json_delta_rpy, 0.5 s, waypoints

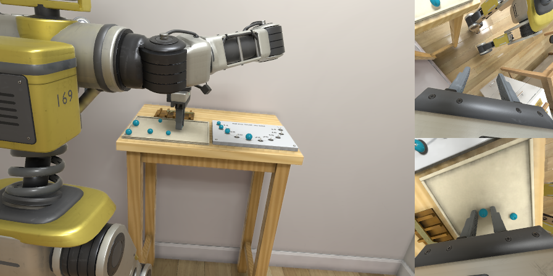R 414 -184 18, 0 -1 -100, -100 -4 0, 29. L 386 161 105, -46 -11 -88, -75 58 32, 60. Base. Camera -505 -369 358, 92 9 -38, 13 -99 9

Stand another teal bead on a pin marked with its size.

{"right": {"position": {"x": 0.1, "y": 0.0, "z": -2.5}, "rotation": {"roll": 0.3, "pitch": 0.2, "yaw": -0.1}, "grip": 0.15}, "left": {"position": {"x": 0.0, "y": -0.5, "z": -0.3}, "rotation": {"roll": 0.1, "pitch": 0.2, "yaw": 0.1}}, "base": {"forward": 0.3, "left": 0.0, "turn_left": 0.0}}
